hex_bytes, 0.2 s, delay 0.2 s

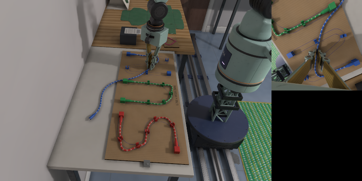R 119 734 973, 0 100 0, -78 0 62, 6. Camera 757, 3 70 72, 100 -4 0

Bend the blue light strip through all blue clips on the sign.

80080078D800800800FF9
